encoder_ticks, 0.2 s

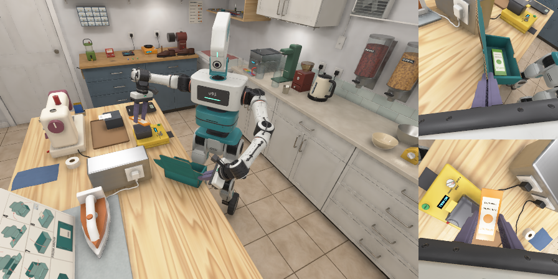R joints 104 76 -79 124 92 -103 -34, 396 -357 199, 25 -10 -96, 95 -15 26, 47. L joints 84 24 -82 35 130 -93 -68, 585 131 110, -21 -71 -68, -95 -3 32, 2. Torso joints 396. Base. Camera 1253 421 874, -75 -29 -59, -39 92 4
3233,2916,1152,3458,3095,872,1658,47,3006,2321,1115,2447,3522,986,1269,2,396,0,0,2048

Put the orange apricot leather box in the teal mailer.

3223,2790,1160,3430,3111,900,1739,37,3006,2320,1114,2446,3521,986,1269,0,397,0,0,2048
